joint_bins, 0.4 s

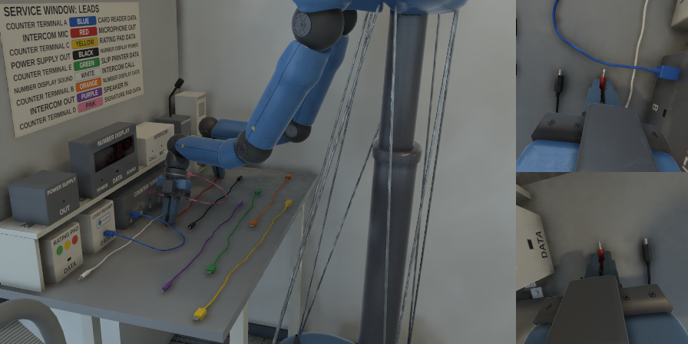R joints 9 13 78 -25 -88 84, 501 -380 17, -3 -43 -90, -100 6 0, 11. L joints -30 25 60 -22 -96 117, 518 62 17, 2 42 -91, 100 -4 0, 11. Torso joints 734. Base. Camera -77 1392 655, 22 -92 -32, -97 -24 1

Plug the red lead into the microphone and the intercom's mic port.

128 127 133 128 124 126 0 128 126 135 128 124 126 0 128 128 128 128
